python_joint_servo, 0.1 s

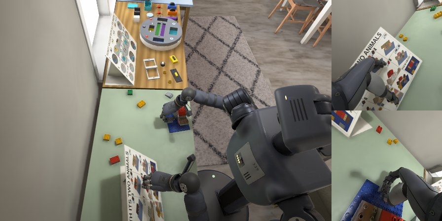R joints -38 18 42 127 46 -72 -15, 258 -443 53, -11 1 -99, 99 -7 -11, 27, tips 15 26 124, 24 68 125, 6 68 125, -10 43 56, -22 42 51. L joints 42 10 -57 121 24 -99 37, 420 -60 202, 0 0 -100, -82 57 0, 96, tips 15 12 123, 21 -106 124, 4 -106 125, -13 -107 122, -28 -104 102. Torso joints 740. Base. Camera 533 179 1159, -20 -52 -83, -96 25 8
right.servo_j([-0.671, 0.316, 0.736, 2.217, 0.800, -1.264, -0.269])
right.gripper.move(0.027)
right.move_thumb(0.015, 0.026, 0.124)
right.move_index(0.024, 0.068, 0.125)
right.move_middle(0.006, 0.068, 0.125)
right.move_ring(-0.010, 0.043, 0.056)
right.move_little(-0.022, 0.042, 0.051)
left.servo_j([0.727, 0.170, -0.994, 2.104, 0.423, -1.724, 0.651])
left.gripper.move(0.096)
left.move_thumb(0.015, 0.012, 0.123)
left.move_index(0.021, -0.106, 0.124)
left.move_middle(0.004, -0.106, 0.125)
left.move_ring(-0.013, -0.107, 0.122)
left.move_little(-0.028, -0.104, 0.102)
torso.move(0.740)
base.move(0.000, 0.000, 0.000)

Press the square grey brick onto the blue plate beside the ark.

right.servo_j([-0.682, 0.276, 0.694, 2.220, 0.765, -1.227, -0.282])
right.gripper.move(0.012)
right.move_thumb(0.017, 0.044, 0.119)
right.move_index(0.023, 0.059, 0.123)
right.move_middle(0.006, 0.060, 0.122)
left.servo_j([0.727, 0.170, -0.994, 2.104, 0.422, -1.724, 0.651])
